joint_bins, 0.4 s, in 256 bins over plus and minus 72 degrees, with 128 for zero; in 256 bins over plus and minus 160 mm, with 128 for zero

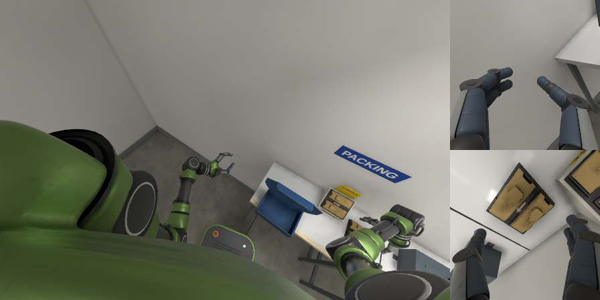R joints 48 23 63 -36 -87 -74, 404 -661 97, 13 -8 -99, 85 53 7, 126, tips 0 -75 145, 12 74 146, -12 74 147. L joints 17 -14 101 55 -84 -33, 500 139 200, 81 -57 -15, -49 -50 -71, 40, tips 0 29 146, 12 -28 146, -12 -28 146. Torso joints 812. Base. Camera 98 23 964, 50 19 -84, 35 -94 0

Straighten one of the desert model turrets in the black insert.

131 120 134 133 164 79 255 128 128 128 128 128 128 128 128 128 128 128 128 128 128 128 81 128 128 128 128 128 128 128 128 128 128 128 128 128
